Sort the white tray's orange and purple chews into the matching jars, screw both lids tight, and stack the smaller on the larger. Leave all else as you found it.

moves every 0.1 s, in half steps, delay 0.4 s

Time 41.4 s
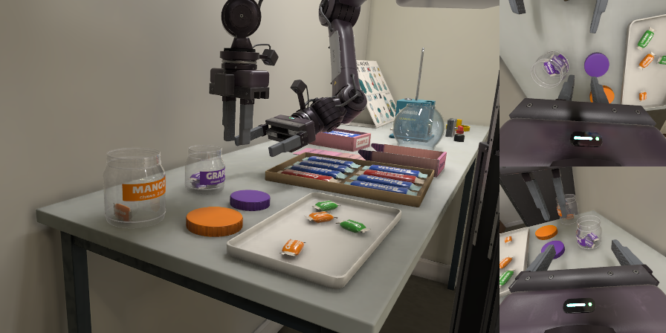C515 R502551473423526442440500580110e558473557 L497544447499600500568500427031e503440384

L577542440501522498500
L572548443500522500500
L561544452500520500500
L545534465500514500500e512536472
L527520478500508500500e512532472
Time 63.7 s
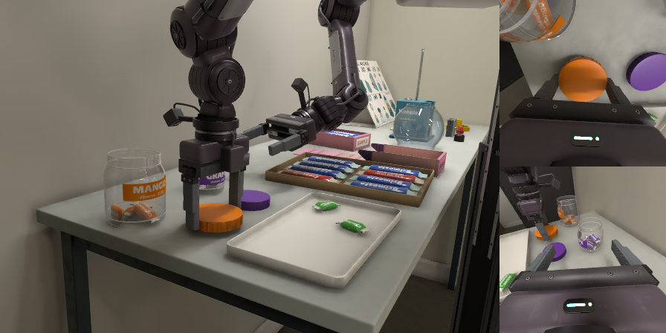C515 R502550470422526444442500581110e557474556 L487568414500600500562500578087e514462354

R453496413500518500500 L464418505500472500500e480432513
R444510418500518500500 L442438509500470500500e480446526
R435522428500518500500 L424470512501470498500e477476548
R432532438500518500500 L413496514500474500500e478496556
R429540447500516500500 L413508514500476500500e477496568
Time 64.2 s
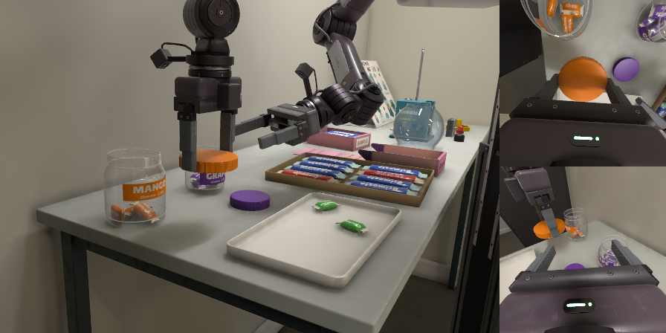C515 R497542446414526457455500589110e552489540 L484544414500600500547500588087e512449351

R439538458500514500500 L426510513499480502500e482492566
R456530471500510500500 L447506510499486502500
R478518483500506500500 L471502507499492502500
R493506496
hold
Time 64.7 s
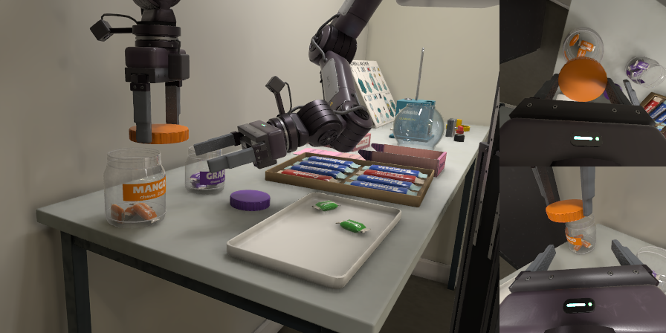C515 R478549427407526472471499596110e548500513 L463537417501600500523500597087e506442363

L502498501
hold
R500498500
hold
hold
